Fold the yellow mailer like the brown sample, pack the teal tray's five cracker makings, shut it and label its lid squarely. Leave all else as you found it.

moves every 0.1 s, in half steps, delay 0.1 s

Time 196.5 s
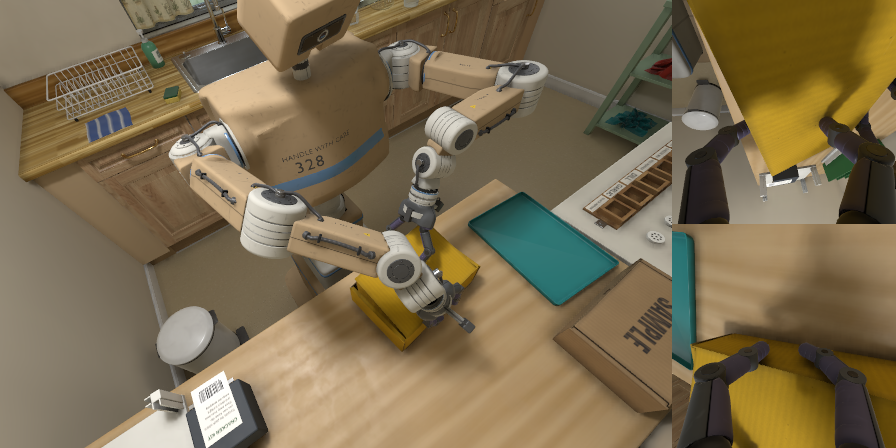C554 R545677304539591516431541441030t500476646i500523647e466594312 L524666336472587460565487425072t500547646i500459647e586598394

R497492500t500504499i500492498 L496506504521500516500i500494500
R488470486t500510497i500484495 L497506503518500513500t500501500
R476446467t500515495i500476491 L497508500515500513500e499504499
R466430454500502500500t500513496 L497508500513500512500e497502500
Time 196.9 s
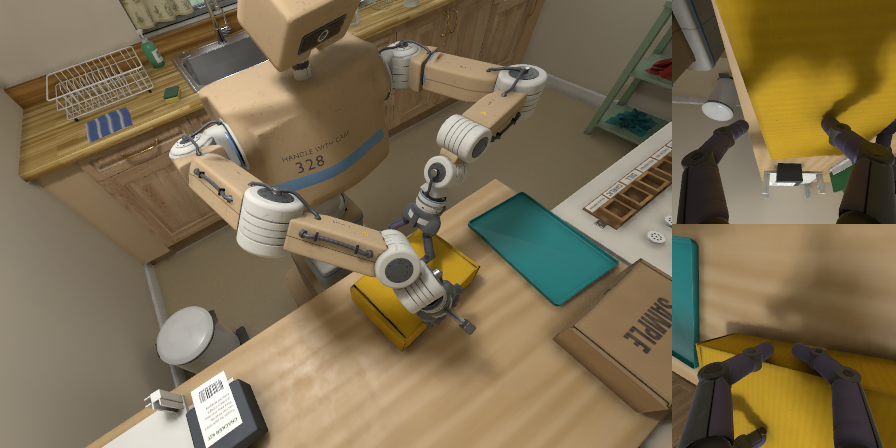C554 R543671301539591516430541441006t500486643i500508642e463590311 L524669336462588473565505424081t500550646i500453647e586600395

R457428446501506499500t500493503i500512504 L499506501512500511500t500499500e498508496
R437444444501516496500
R418464445498528493500 L497498503
R408484450497534489500t500497501 L496480504504500501500t500498500
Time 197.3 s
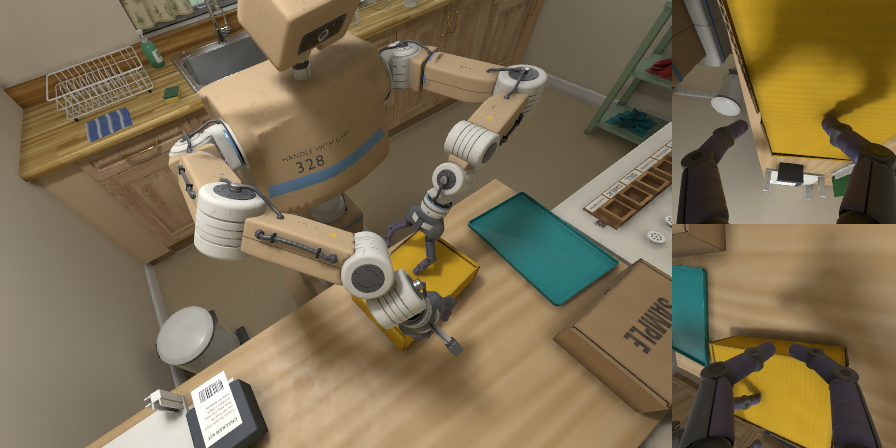C554 R533660290543590512426542447018t500481645i500516645e454583306 L524669336458588476565510424081t500550646i500452647e586601395

R404492451495536488500 L499458501
R406496456495538488500 L514444494499498501500t500499500
R403498456495540488500 L533444487495496503500
R403500456495538488500 L560462478490494505500t500501500
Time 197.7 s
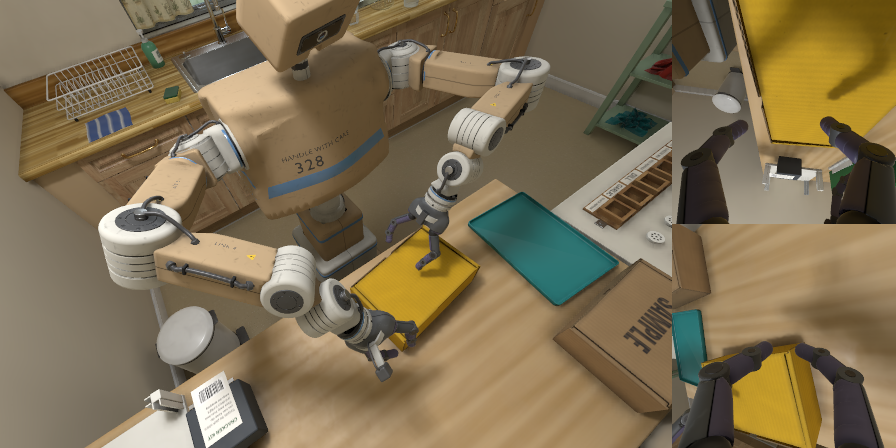C554 R513659278553585495419548468024t500479646i500520646e428580296 L526660335458587476565511425079t500548646i500452647e587597395

R407500454495538488500 L581482470486492506500
R408500455495538488500 L590494465485490508500
R406500456496538486500 L593496462483490507500
R404498454499536480500 L589494464483490507500
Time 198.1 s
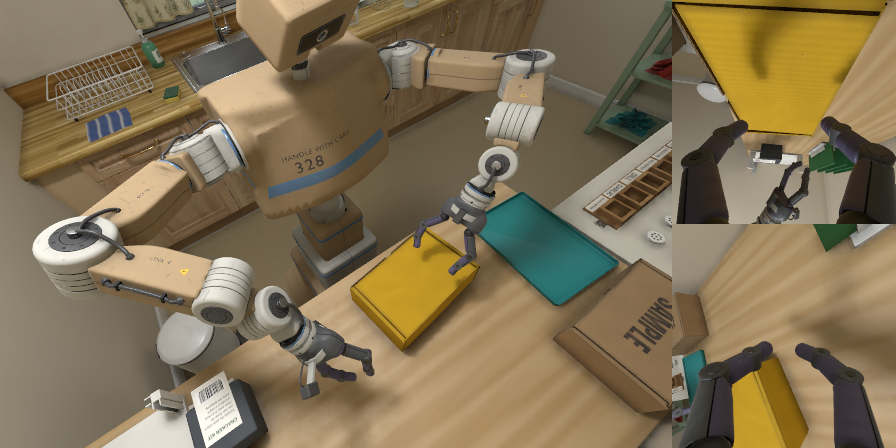C554 R492659267557579476418556490024t500479646i500520646e404584295 L543657328455582465569507428080t500549646i500452647e592597403

R404498451501536474500e398542527 L590494465485490505500
R405500453501536472500e396550538 L592494464485488505500
R405500453501536472500e402556546 L589494464483488507500
R407500454501534472500e418548550 L574496472485492505500
